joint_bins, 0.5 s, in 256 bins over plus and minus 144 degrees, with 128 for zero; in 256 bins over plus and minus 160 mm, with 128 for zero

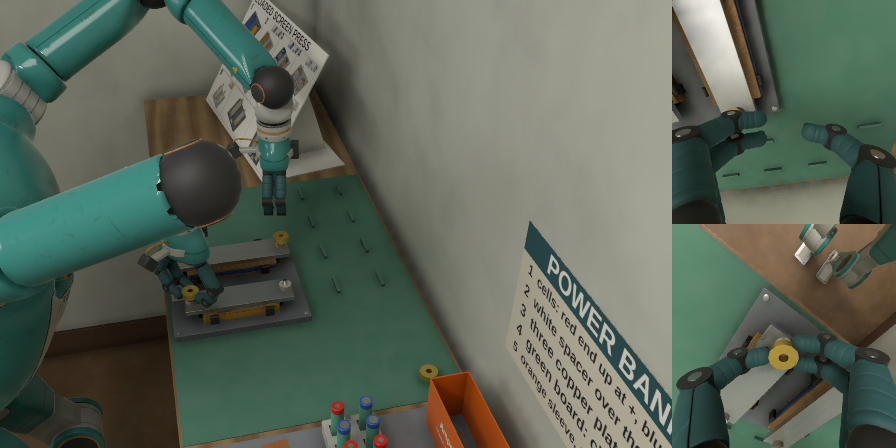R joints 138 51 -106 131 -80 60 151, 340 -58 866, 1 1 -100, -65 76 0, 19, tips 0 -21 130, 12 16 131, -12 15 131. L joints 142 55 -119 99 -61 63 134, 516 123 904, 0 0 -100, 24 97 -1, 33, tips 0 26 130, 12 -24 130, -12 -24 131. Torso joints 396. Base. Camera 331 -1036 1690, 20 79 -58, 97 -24 1

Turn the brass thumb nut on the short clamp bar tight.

126 129 130 128 128 129 102 57 128 124 128 128 133 128 128 133 128 128 128 128 128 128 128 128 68 128 128 128 128 128 128 128 128 128 128 128 128 128
